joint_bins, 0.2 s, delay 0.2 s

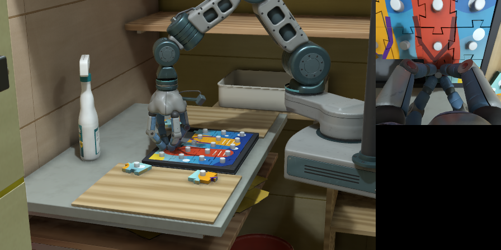R joints 24 -64 28 106 0 46 -20, 506 183 37, 0 0 -100, 49 87 0, 16, tips 0 -18 157, 17 0 157, 0 17 157, -16 0 157. Torso joints 550. Base. Camera -466 1528 614, 53 -79 -30, -83 -55 -2

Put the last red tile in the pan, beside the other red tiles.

128 129 125 127 128 132 128 33 128 128 128 128 128 128 128 128 128 128 128 128 128 128 128 128
